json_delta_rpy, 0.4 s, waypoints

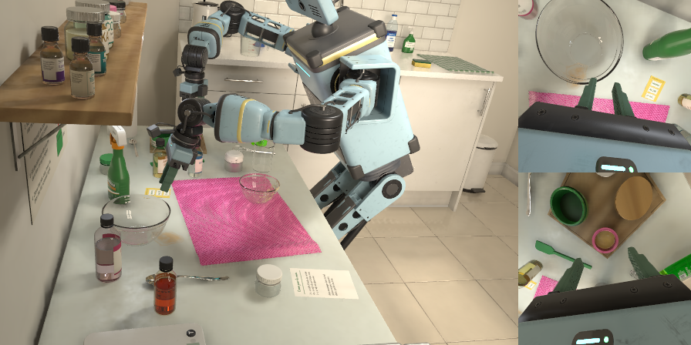R 512 -124 133, -1 -1 -100, -59 -81 1, 81. L 617 387 122, 34 2 -94, 6 -100 1, 30. Base. Camera 648 1533 714, -21 -88 -43, -98 18 10

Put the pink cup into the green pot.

{"right": {"position": {"x": -1.2, "y": -6.5, "z": -33.6}, "rotation": {"roll": 0.3, "pitch": -0.3, "yaw": 0.0}}, "left": {"position": {"x": 0.1, "y": -0.2, "z": 0.3}}, "base": {"forward": 0.0, "left": 0.2, "turn_left": 0.0}}
